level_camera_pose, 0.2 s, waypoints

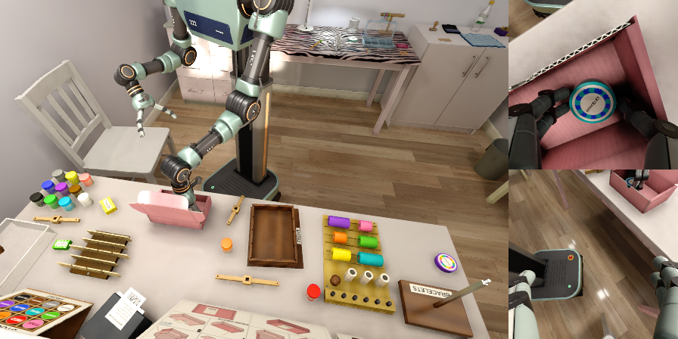R -410 681 870, 49 77 -41, -64 0 -76, 126, tips 0 -85 139, 12 84 140, -12 84 141. L -234 798 505, 0 100 0, 77 0 -64, 64, tips 0 41 146, 12 -40 147, -12 -40 147. Base. Camera 817, 1 74 67, 100 -1 0
R397670467549577459436500424126t500500500i500500500m500500500 L441699376500600500577500436064t500500500i500500500m500500500 B500500500

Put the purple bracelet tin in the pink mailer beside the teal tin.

hold
